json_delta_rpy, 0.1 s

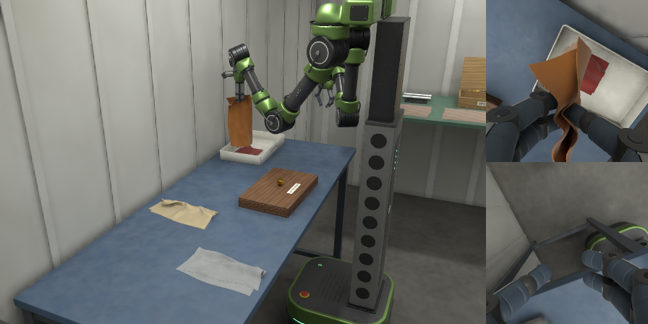R 278 -510 1043, -1 0 -100, -95 30 1, 30, tips 0 -24 146, 12 23 147, -12 23 147. L 545 10 1168, 2 -5 -100, 40 -91 6, 0, tips 0 5 143, 12 -6 145, -12 -6 145. Base. Camera -358 1879 1690, 40 -84 -38, -90 -43 -1

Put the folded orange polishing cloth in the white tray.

{"left": {"position": {"x": -1.3, "y": -12.3, "z": -0.3}, "rotation": {"roll": 0.2, "pitch": 0.1, "yaw": -1.7}}}
